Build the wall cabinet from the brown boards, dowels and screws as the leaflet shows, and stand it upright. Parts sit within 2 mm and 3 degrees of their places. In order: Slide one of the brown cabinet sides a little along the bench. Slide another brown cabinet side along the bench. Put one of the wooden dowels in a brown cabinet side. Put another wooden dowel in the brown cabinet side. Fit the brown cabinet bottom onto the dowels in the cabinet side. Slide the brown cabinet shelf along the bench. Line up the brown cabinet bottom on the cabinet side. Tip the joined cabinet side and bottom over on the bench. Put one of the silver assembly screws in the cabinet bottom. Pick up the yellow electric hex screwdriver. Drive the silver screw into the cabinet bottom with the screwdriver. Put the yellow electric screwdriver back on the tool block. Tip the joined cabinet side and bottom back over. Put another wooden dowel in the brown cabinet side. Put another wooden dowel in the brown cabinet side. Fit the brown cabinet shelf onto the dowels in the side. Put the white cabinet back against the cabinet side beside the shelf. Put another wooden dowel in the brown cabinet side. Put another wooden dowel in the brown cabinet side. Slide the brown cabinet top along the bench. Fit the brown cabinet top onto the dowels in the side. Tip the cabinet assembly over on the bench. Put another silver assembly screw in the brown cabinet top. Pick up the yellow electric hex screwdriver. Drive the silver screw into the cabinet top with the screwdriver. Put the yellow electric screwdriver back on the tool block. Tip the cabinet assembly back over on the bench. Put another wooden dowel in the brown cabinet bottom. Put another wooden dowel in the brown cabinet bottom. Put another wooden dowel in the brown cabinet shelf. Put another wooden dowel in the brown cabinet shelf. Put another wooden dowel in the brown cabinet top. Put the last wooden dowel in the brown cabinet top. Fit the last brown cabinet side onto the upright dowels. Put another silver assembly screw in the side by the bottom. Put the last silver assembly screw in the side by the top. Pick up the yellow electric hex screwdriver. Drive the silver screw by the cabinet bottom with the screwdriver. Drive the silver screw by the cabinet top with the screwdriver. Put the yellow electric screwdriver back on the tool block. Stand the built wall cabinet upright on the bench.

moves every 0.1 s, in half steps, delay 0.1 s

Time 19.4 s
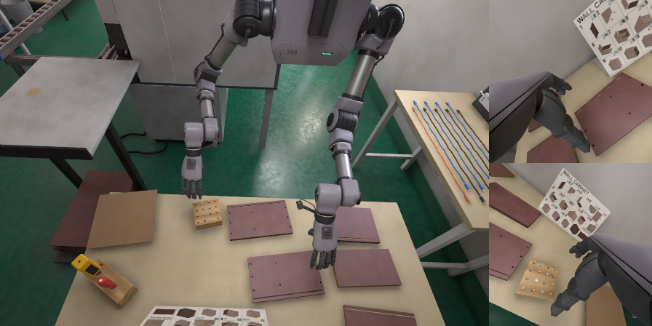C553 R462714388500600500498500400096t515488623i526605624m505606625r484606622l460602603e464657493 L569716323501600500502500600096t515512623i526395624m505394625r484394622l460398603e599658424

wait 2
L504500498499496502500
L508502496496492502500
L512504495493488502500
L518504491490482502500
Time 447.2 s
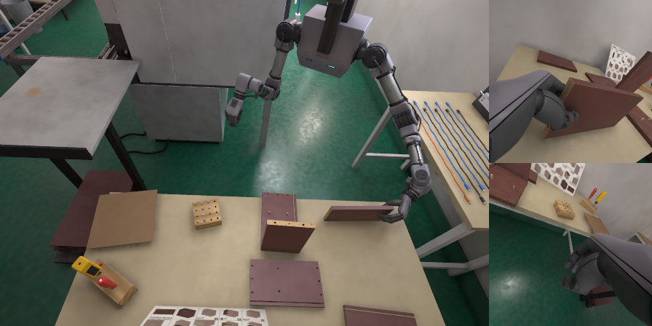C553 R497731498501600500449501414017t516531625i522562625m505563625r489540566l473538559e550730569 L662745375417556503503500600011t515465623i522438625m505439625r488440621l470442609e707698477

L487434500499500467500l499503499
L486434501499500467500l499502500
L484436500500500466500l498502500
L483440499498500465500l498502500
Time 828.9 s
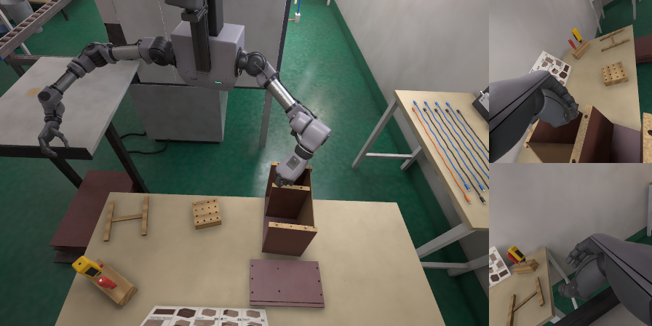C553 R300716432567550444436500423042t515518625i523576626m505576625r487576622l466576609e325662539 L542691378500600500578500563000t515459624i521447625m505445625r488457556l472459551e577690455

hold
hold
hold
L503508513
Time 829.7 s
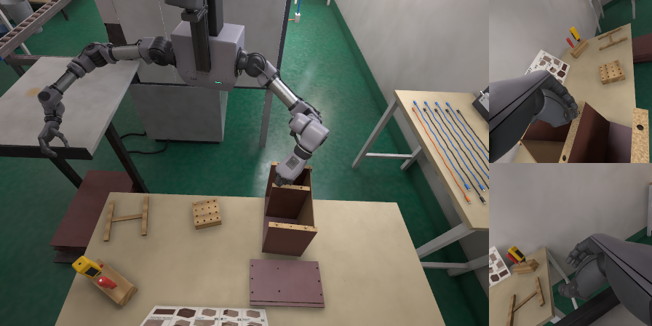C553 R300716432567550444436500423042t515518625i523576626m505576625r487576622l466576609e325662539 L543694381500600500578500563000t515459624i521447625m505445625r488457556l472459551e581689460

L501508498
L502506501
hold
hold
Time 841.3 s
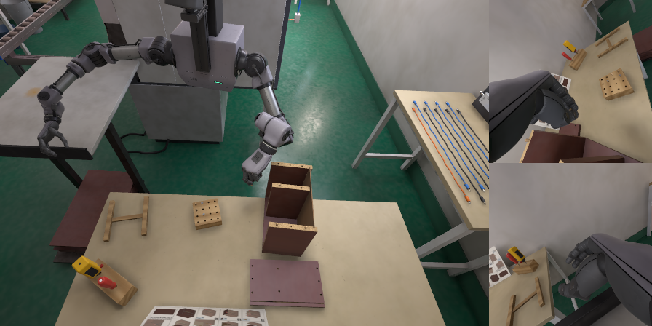C553 R300716432567550444436500423042t515518625i523576626m505576625r487576622l466576609e325662539 L519695385504598479581509558000t515461624i521449625m505447625r488458556l472461551e565705458

L591458485517490504500
L596468479517492504500
L597480477515496504500
L600488477515498504500
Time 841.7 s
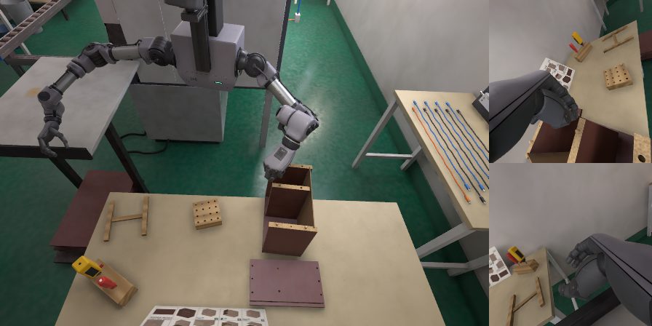C553 R300716432567550444436500423042t515518625i523576626m505576625r487576622l466576609e325662539 L538687381503600491577504564000t515461624i521449625m505447625r488458556l472461551e583687460

L602494481510500503500
L599500484509502502500
L580508489
L542518493503502500500
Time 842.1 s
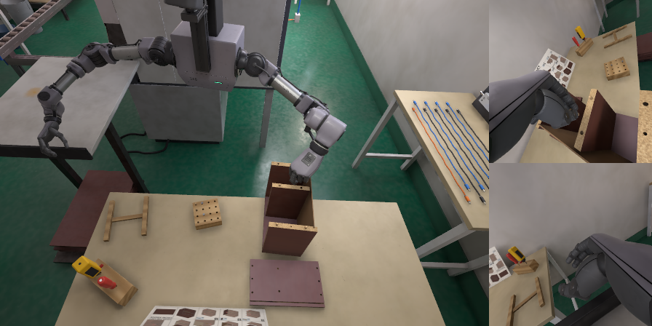C553 R300716432567550444436500423042t515518625i523576626m505576625r487576622l466576609e325662539 L560686378500600499577500564000t515461624i521449625m505447625r488458556l472461551e588678461

L513520500
L502512501
hold
hold
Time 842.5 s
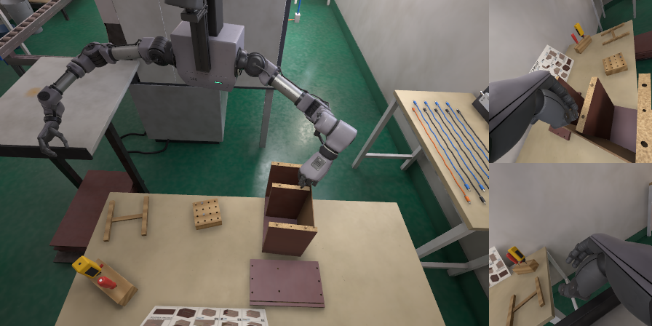C553 R300716432567550444436500423042t515518625i523576626m505576625r487576622l466576609e325662539 L563689377500600500577500563000t515461624i521449625m505447625r488458556l472461551e589678462

hold
hold
Lt500492498i500504499m500506497r500499500l500499500
L499502502
L497514503499500502500
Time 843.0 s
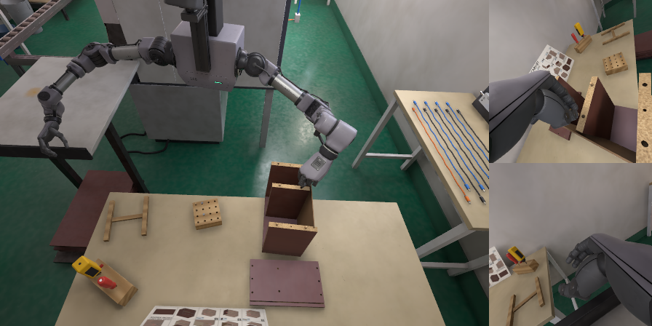C553 R300716432567550444436500423042t515518625i523576626m505576625r487576622l466576609e325662539 L563689377500600500577500563000t515461624i521449626m505448625r488457555l472460551e589678462

L498526506497500503500
L499524504497500503500
L500516503
L500510500
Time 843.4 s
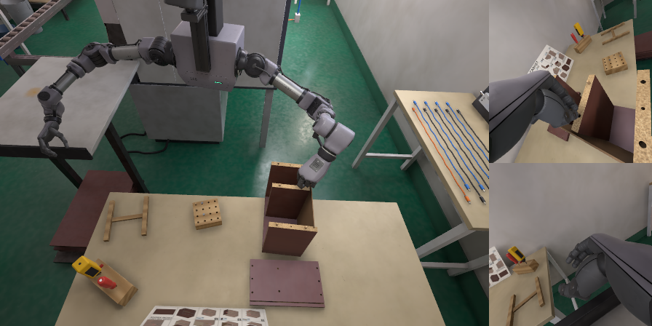C553 R300716432567550444436500423042t515518625i523576626m505576625r487576622l466576609e325662539 L563694378499600499577502563000t515461624i521449626m505447625r488457556l472460551e591677467

L500510500
hold
hold
hold
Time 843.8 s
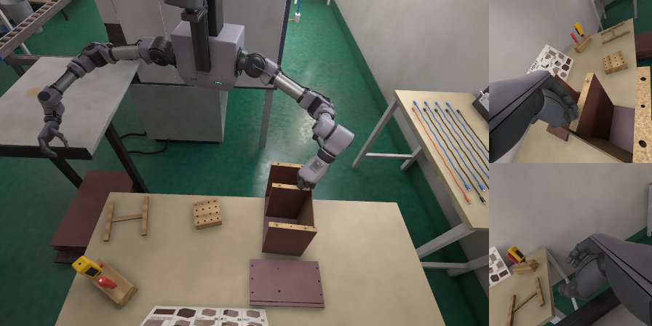C553 R300716432567550444436500423042t515518625i523576626m505576625r487576622l466576609e325662539 L563695378499600498577502563000t515462624i521450625m505448625r488457556l472460551e592677467

L497508500
L497510500t500493498i500502499m500504498
Lt500498500i500501500m500501500
Lt500501500i500499500m500499500
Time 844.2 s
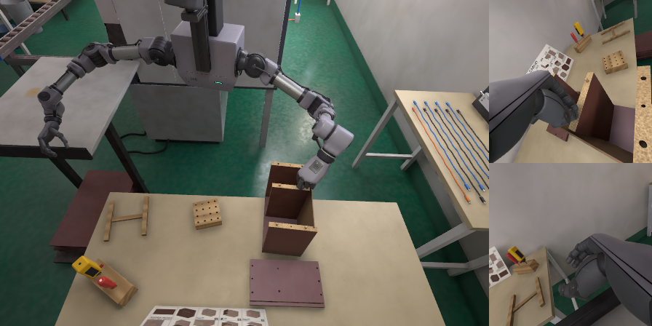C553 R300716432567550444436500423042t515518625i523576626m505576625r487576622l466576609e325662539 L563696378499600498577502563000t515463625i521450625m505448625r488457556l472460551e592677467

L499504502i500499500
L500500500t500500499i500499500m500499500
Lt500500499i500495501m500499500
L500494500t500502500i501493501m500497500
L500486500t500506500i501485501m500492500r500501503l500501502
